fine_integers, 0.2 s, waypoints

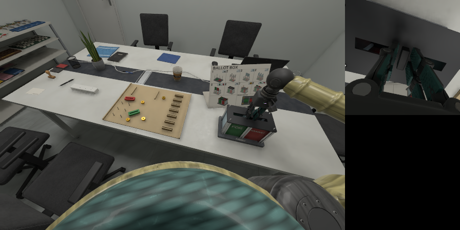R 431 -559 172, 0 0 -100, 51 86 0, 26. Base. Head -15 51. Camera 124 -21 708, 61 -16 -78, -26 -97 0
43120,-55885,17190,-8244,-30272,57,2564,0,0,0,-2602,8902

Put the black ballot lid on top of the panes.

43154,-55842,17259,-8253,-30306,77,3525,2,0,2,-2586,8895
